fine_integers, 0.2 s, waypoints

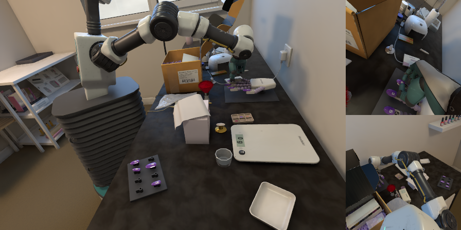R 575 -432 802, -22 -10 -97, 63 75 -22, 2, tips 18 33 108, 19 55 108, 6 43 72, -10 41 64, -21 40 58. Base. Camera -5 -1057 1195, 31 78 -55, 87 -46 -16
57518,-43167,80193,-10243,-27748,2493,171,1833,3251,10755,1863,5526,10808,645,4319,7187,-981,4070,6388,-2142,3987,5762,0,0,0

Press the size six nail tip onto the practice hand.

57638,-43021,80236,-10253,-27739,2473,0,1723,3584,10624,1864,5520,10707,639,4328,7208,-992,4075,6346,-2114,3988,5762,-6,-1,4
